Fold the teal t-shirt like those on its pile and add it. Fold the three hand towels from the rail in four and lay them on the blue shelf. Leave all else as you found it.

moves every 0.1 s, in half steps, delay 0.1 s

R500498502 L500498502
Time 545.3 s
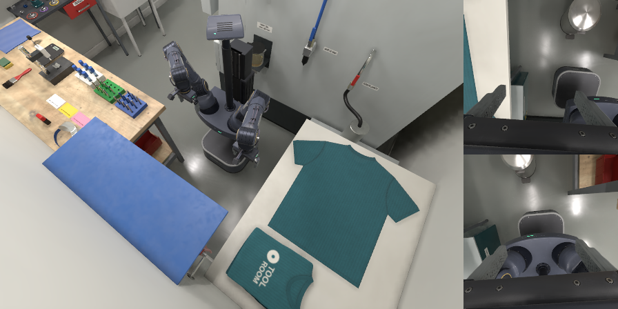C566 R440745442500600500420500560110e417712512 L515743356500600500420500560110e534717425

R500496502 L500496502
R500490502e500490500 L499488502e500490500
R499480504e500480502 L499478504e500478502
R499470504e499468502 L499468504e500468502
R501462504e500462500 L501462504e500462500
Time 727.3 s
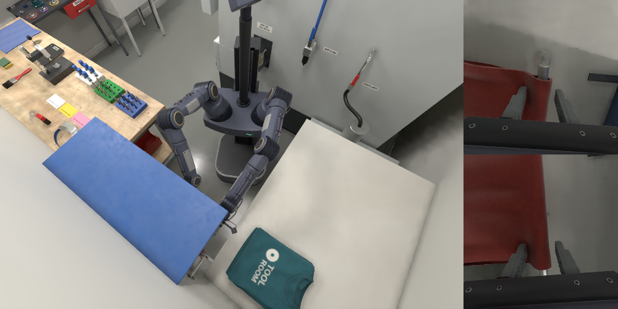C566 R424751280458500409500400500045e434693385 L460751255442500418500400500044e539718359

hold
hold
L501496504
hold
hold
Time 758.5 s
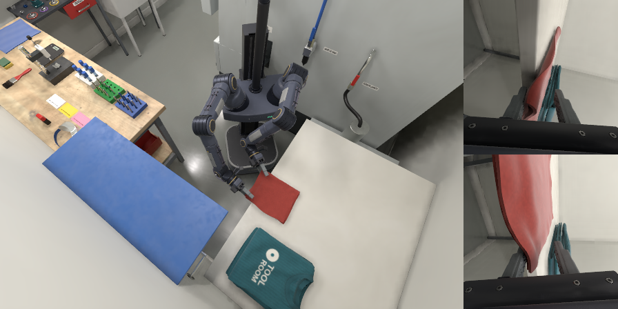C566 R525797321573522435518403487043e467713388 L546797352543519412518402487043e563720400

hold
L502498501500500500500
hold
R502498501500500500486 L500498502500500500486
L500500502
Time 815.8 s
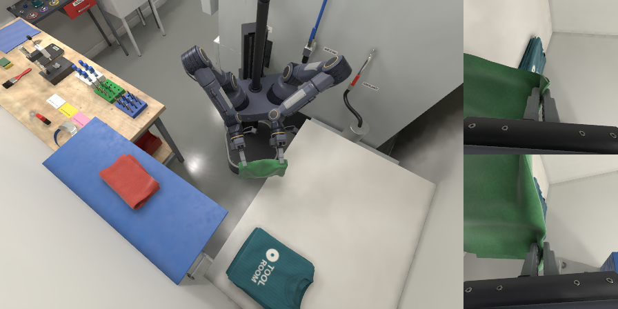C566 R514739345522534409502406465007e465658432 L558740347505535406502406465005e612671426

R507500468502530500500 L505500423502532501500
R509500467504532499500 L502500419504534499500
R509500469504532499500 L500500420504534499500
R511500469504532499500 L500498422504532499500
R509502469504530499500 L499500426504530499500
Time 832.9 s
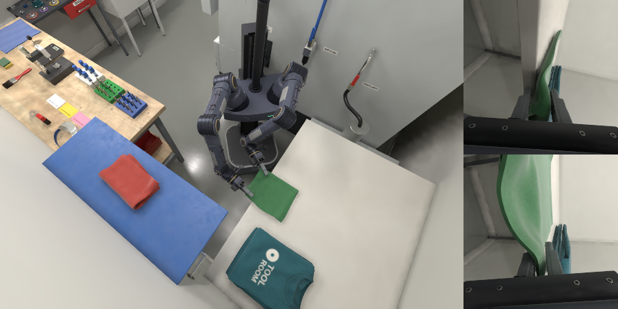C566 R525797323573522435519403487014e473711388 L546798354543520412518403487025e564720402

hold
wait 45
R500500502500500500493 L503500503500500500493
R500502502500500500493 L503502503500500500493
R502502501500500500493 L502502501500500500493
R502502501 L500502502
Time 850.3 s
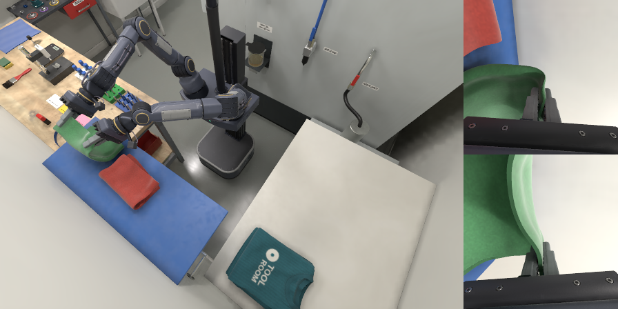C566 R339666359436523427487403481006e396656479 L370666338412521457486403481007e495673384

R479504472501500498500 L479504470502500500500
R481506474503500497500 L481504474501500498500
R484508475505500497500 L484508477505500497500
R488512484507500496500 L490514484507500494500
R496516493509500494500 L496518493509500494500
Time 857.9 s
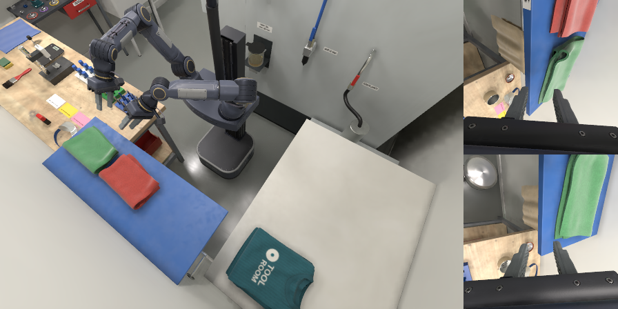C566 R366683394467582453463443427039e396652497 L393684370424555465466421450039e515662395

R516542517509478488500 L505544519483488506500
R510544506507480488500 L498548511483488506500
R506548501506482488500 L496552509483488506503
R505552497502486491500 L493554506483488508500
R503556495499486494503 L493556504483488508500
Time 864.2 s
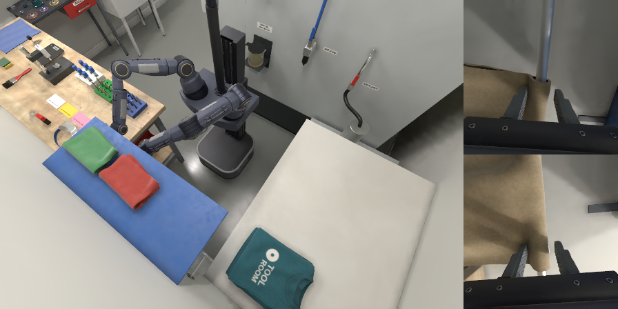C566 R316751358457500410500400500043e358699468 L352750332442500418500400500042e453710385

L502498501500500502496
R502498501500500500496 L502498501500500502496
L502498501500500500496
R502498501500500500496 L504498501500500500496
L502498501500500500496
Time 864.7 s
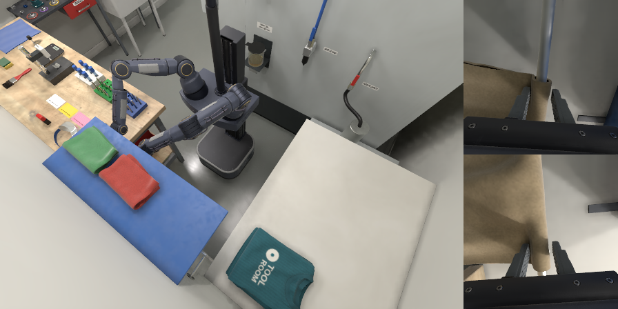C566 R316751358457500410500400500032e358699468 L351751332442500418500400500031e453710385

R504498499500500500496 L502498500500500500496
L502498500500500500496
R504498501498500500497
hold
R502496501
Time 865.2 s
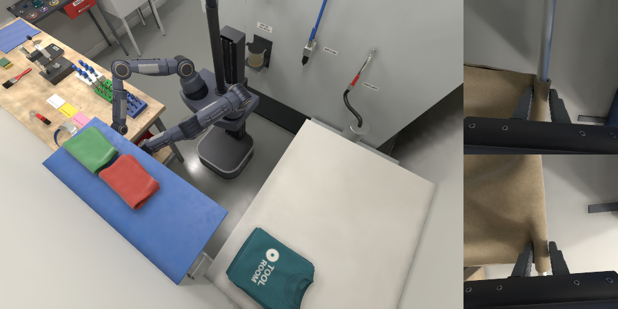C566 R316751358457500410500400500025e358699468 L351751332442500418500400500026e453710385

hold
R502496501500500502496 L504498501498500500496
hold
R502496501500500500496 L504496501500500500496
hold
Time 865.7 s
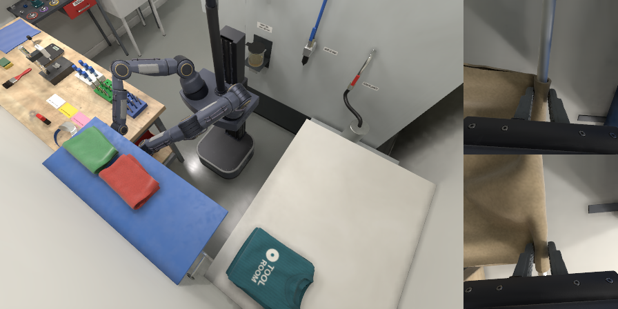C566 R316751358457500410500400500021e358699468 L351751332442500418500400500021e453710385

hold
hold
R502496501500500502496 L502496501499500502496
hold
hold
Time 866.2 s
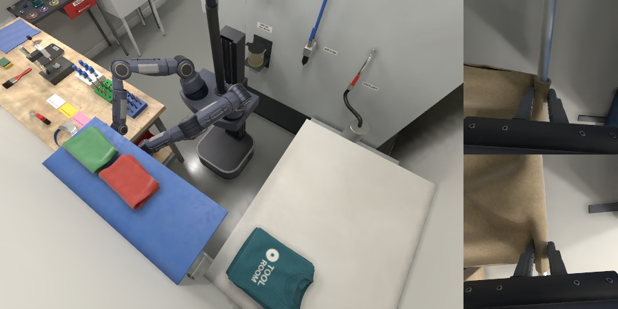C566 R316751358457500410500400500021e358699468 L351751332442500418500400500021e453710385

L504496501500500500500
R505496503 L505496503
R505496505 L507496504
R508496506 L508496506
R509496510 L508496508
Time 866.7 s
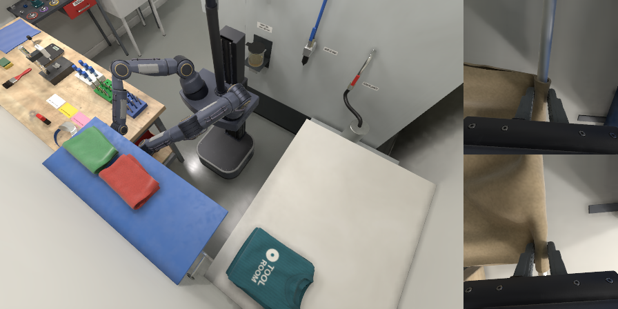C566 R316751358457500410500400500021e358699468 L352751332442500418500400500021e453710385

R511496510 L509496510
R511496510 L509496510
R510496508 L509496510
R508496508 L509496510500500500506
R508496508498500500496 L508496508
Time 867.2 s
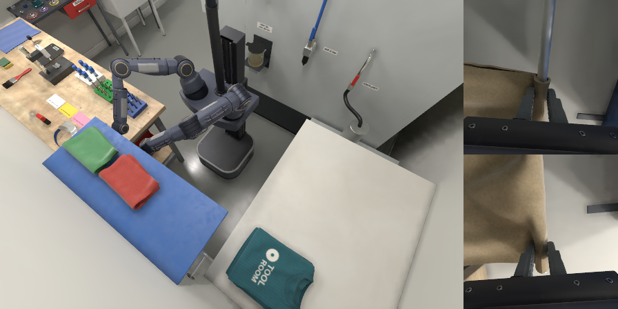C566 R317751360457500410500400500019e358697469 L353751334442500418500400500019e454709385

R508496506 L507496504498500500506
R507496504500500500496e495506505 L507498504
R507498504e496504507 L508500506
R506498509500500500496e497502505 L508498508500500500506
R508498508500500500496 L508498508
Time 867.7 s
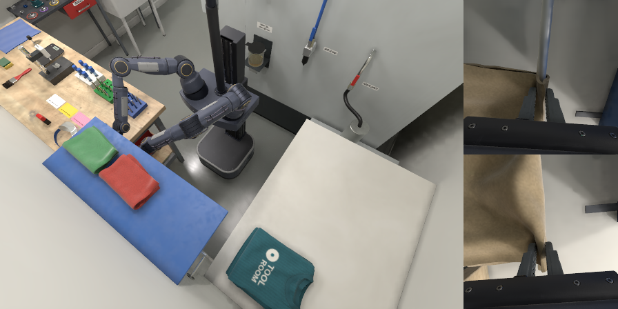C566 R318751361457500410500400500013e358697470 L354750336442500418500400501011e454708385

R508500508 L508498508500500500506
R508498508500500500497 L508500508
R508498508 L508500508500500502506
R508498508 L508498506
R507498504 L507498504500500500506
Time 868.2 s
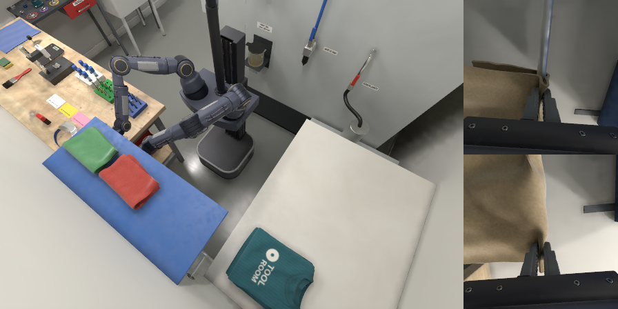C566 R320751363457500410500400500008e358696471 L356751338442500418500400500006e455707385

R505498503500500500497
hold
L502498501
hold
hold
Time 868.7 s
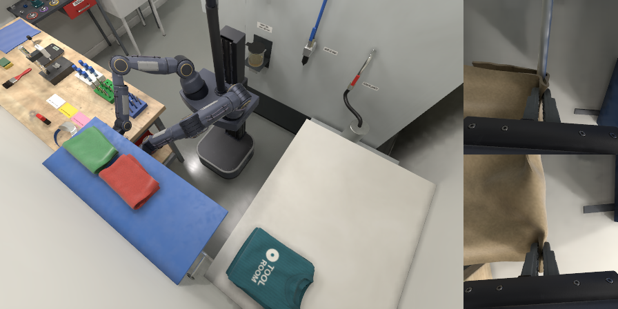C566 R320751364457500410500400500006e358695472 L356751338442500418500400500006e455706385

hold
hold
hold
L502498501500500500490
R505496505 L505498505
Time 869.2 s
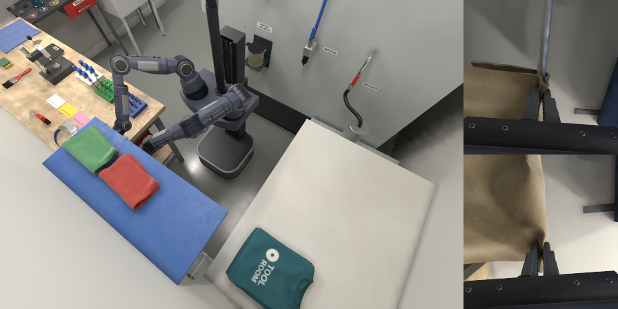C566 R320751364457500410500400500006e358695472 L356751338442500419500400500006e455706385

R509494510 L509496510502500500500
R514492517502500500500 L514492517
R520490524 L520490524504500499500
R526488531503500497500 L526488531503500497500
R527488537505500497500 L529488536505498497500
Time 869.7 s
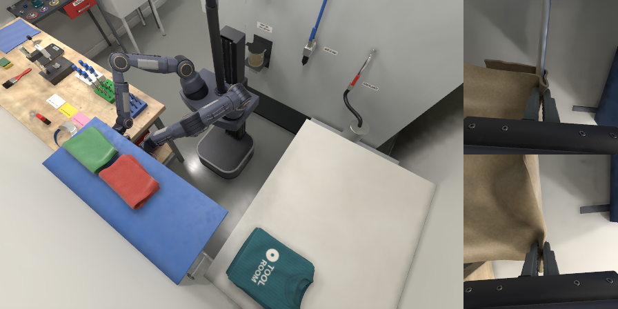C566 R323749368457501410499400499006e358692474 L359749342442502419499400498005e456704385

R529486538505500497500 L529486538505498497500
R530488540505500497500 L530486542505500497500
R532488540505500497500 L532488540505500495500
R532488542507500494500 L532488540507500494500e518478498
R532486542507500494500 L532488540507500494500e518476500
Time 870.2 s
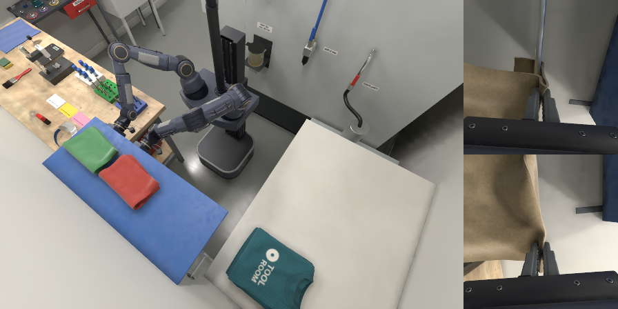C566 R330747378457507410496400494006e362683480 L366747352442508419495400494005e460696385

R532486540507500494500 L534488539507500496500
R532488540507500496500 L532488542507500496500
R534488539507498496500 L532488540509498494500
R534488539507498494500 L532488540509498494500
R532488540509500494500 L532488540509500494500
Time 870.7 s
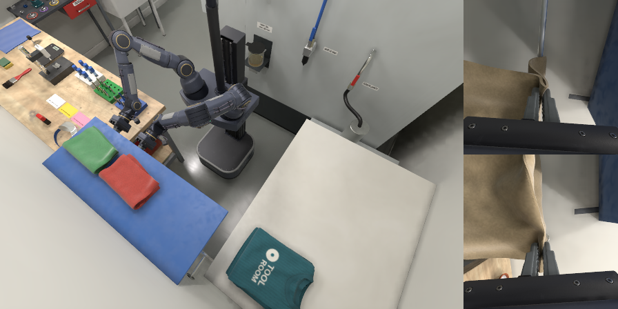C566 R338744388458515410491401488006e367674488 L373744363443516419491401487005e465689386

R532488540509500494500 L532490540509500494500
R534488539509500494500e527470535 L532488540509500494500
R532490542509500494500e527472537 L532488540509500494500
R532490540511500493500 L532490540511500493500
R531490536511500493500 L531490538511500493500
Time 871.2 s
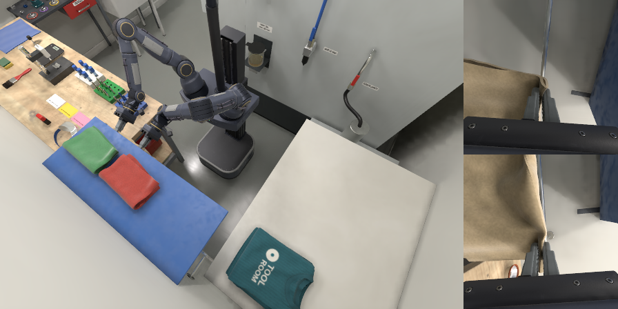C566 R345742398459524412486403480007e374666496 L381741373444524421486403480005e469682388

R531490534509500494500 L529490536509500494500
R525492529507500494500 L523492529507500494500
R520492524507500494500 L520494524507500494500
R514494517 L516496517
R511496512 L511496512503498497500
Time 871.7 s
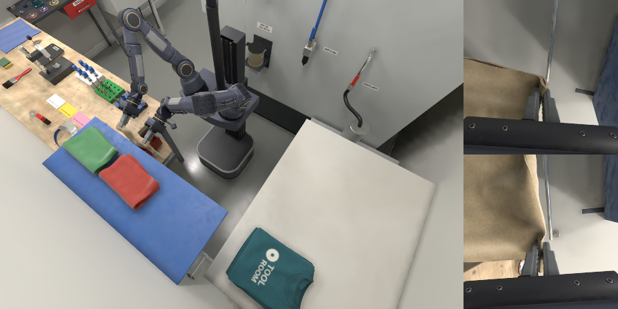C566 R351740406460533414481406473007e382659503 L387740381445533423481405473005e473677391

R506498507502500500500
L502498501502500500500
hold
hold
hold
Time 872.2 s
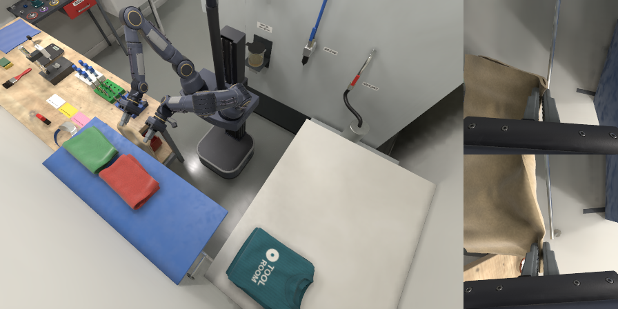C566 R352740407460534415480406472007e384658505 L387740382446534423480406472005e473676391

hold
hold
hold
hold
B499502503
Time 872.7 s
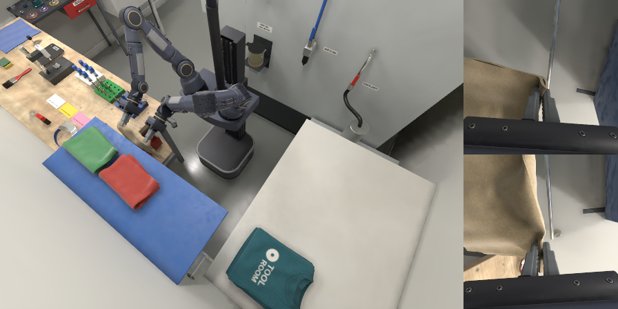C566 R352740407460534415480406472007e384658505 L387740382445534423480406472005e474676391

B498507512
B496514524
B493521537
R508498498500500500500 B490527549
B488532559
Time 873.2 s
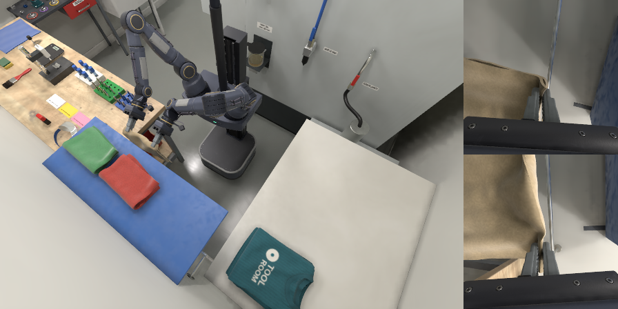C566 R364740395467534412483406471007e388658498 L402740373452534419483406471005e484676389

R502498501 B486538568
B485541573
B483544580
B483544581
B482546583
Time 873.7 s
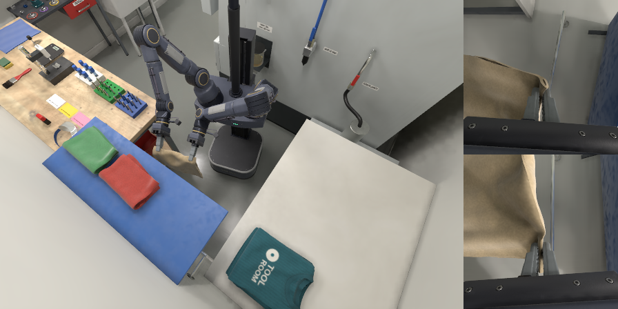C566 R412740365491534406490406467006e408658472 L454740353474534410490406467005e527676390

B483544580
B484543578
B486538570
B487535564
B489531556
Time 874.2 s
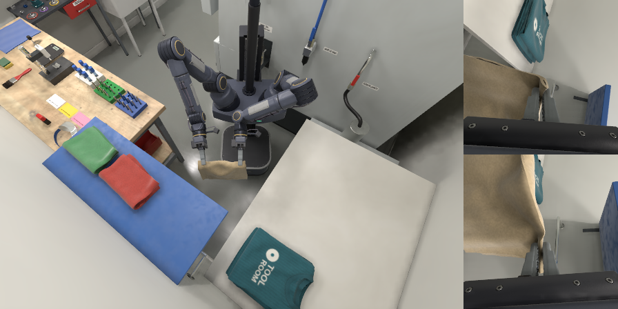C566 R470740348516534407500406466006e438658448 L514740347499534406500406466005e575676403

B491525545
B494518533
B496511520
hold
L496498501500498500500
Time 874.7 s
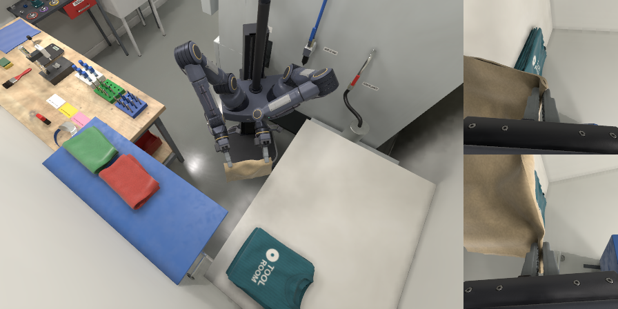C566 R498740345528534410504406466006e455658440 L541740350510534407504406466005e598676414

L499498502
hold
hold
hold
hold
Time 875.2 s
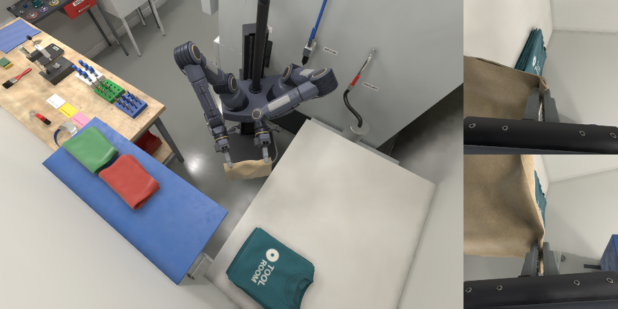C566 R497740345528534410504406466006e456658440 L540740350511534407504406466005e598676415

hold
hold
hold
hold
hold
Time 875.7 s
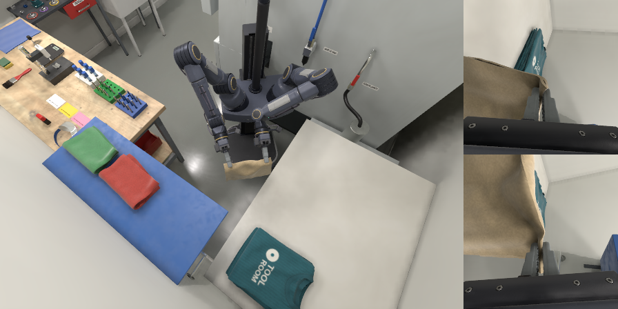C566 R497740345528534410504406466006e456658440 L540740350511534407504406466005e598676415

hold
hold
R504498499500502500500 L503498495500502500500
R507498496500506500500 L507498486500506500500
R512498491500512500500 L514498472500512502500
R518498488502518501500 L520500461502518501500
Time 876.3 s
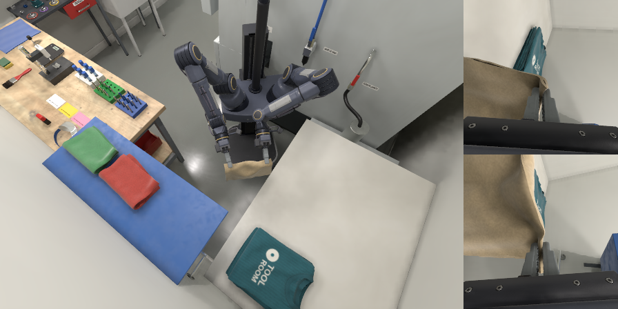C566 R497740344525534409503406466006e456658439 L541739348509534406503406466005e599676415

R522498480502524501500 L524500445502524501500
R526498478502528500500 L524498437502528501500
R527500475504530499500 L525500431504530501500
R529500475504532499500 L524500427504534499500
R531500474504532499500 L522500427504534499500
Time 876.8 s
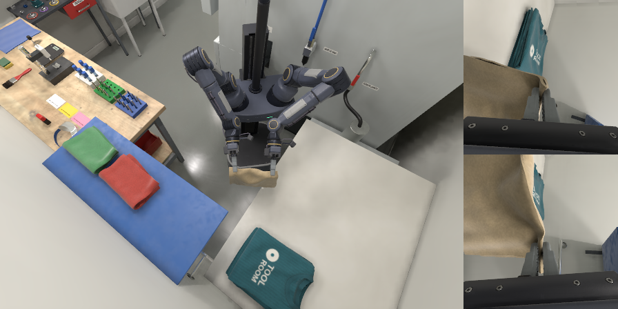C566 R503740338505536407495407464006e466658431 L547740332488537408495407464005e612677417

R531502474504532499500 L520500428504532499500
R529502475504528499500 L518500434504528499500
R527502475504526499500 L516500437502528500500
R525502476504526499500 L513500440502526500500
R523502476503524497500 L510502444503524497500
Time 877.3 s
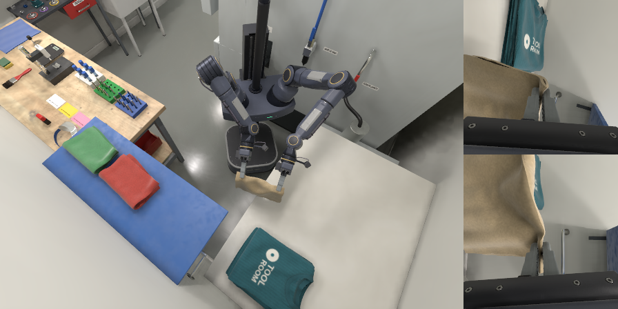C566 R511741331481539410485408463007e479661421 L551741314464539415485408463005e619682416

R521504477503520497500 L507502449503520497500
R517504477501518498500 L504502454503518497500
R517504477501514498500 L505504458503514497500
R513504478501512498500 L504504462501512498500
R510502479503510497500 L502504467501510498500
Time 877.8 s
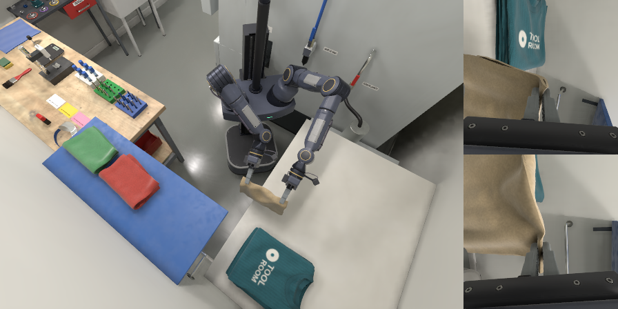C566 R516742324468542415477410464007e489666414 L553742301452543423478410463005e613684412

R508504480503508497500 L499504471503508497500
R504506481 L498506476503504497500
R500510482502502500500 L497508478503502497500
R497516480503500497500e497520478 L497516480
R495524481503500497500 L498524482501500498500
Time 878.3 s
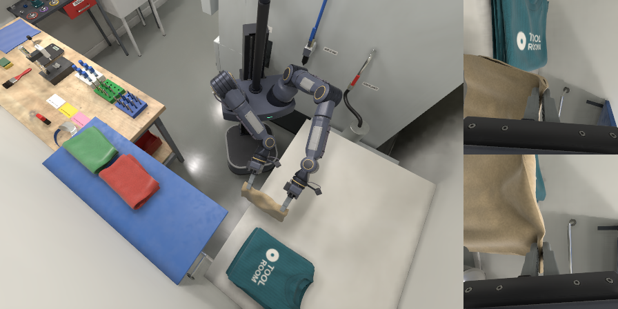C566 R518744319464545418474411463007e493669409 L553744293449546427474411462005e605688407

R494530483503500497500 L496532484503500497500
R497534488 L497534488503500497500
R502530500501500498500 L502530500503500495500
R509526512503500497500 L509528512
R519522526503500497500 L519522526503500497500
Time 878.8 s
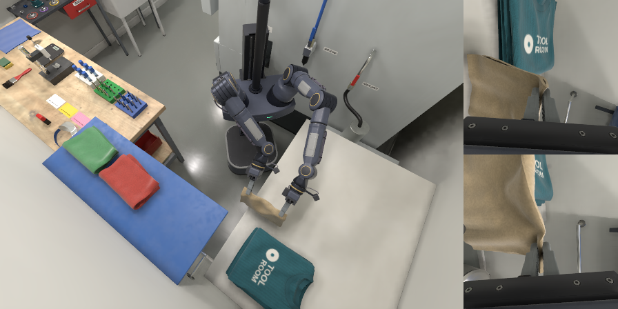C566 R517752315465548420472413460007e493674405 L553752290450549428472413460005e601694403

R528522539503500497500 L528520539505500497500
R533522546503500497500 L533520546505500497500
R534522548505500497500 L534524548505500497500
R531528544 L533530546
R528532541503500497500 L530532542503502497500
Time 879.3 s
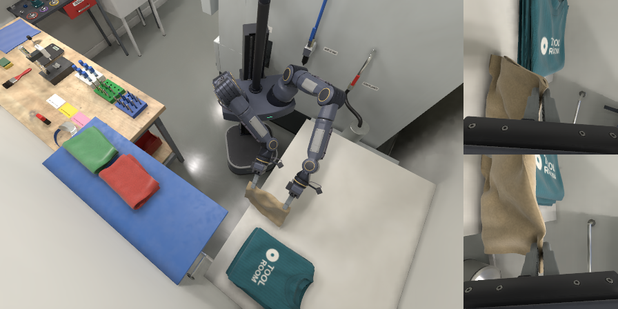C566 R524759325466552422470415457007e497675405 L560758300452553430470415457005e610691406

R527538537503500497500 L528538539503502497500
R525542535503500497500 L525540535503500497500
R525546535503500497500 L525546535503500497500
R527546537 L525548535503500497500
R525546535503500497500 L525548535503500497500
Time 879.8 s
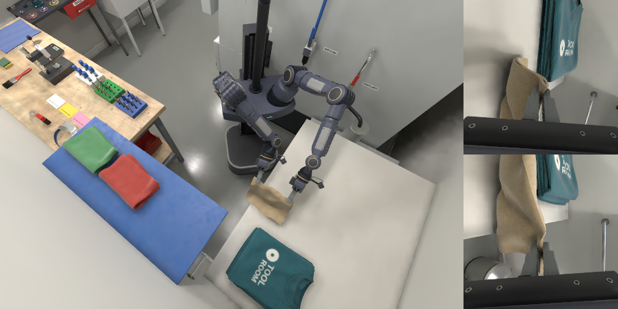C566 R531769334467555423468417455007e503678403 L567769309452555432468417455005e622694409

R522548534 L523548536503500497500
R521544530503500497500 L520544532
R522542532e522530487 L522542532503500497500
R519540530503500497500 L521540530505500497500
R517542529503500497500 L519540528
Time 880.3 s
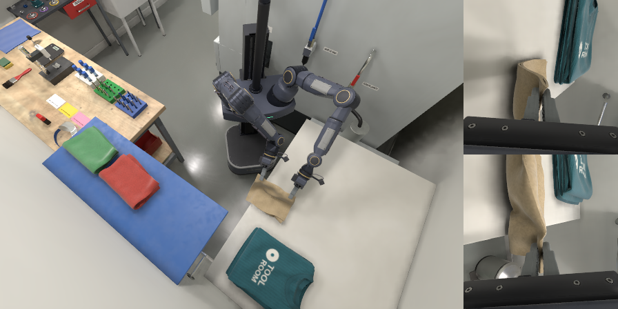C566 R538781342468557424467418453007e510684400 L574781317453558433467418453005e632701412

R519538526503500497500 L517540529503500497500
R521536528503500497500 L519538528503500497500
R519532526503500497500 L519532526503500497500
R516528525503500497500 L516528525505500497500
R514522524503500497500 L514522524
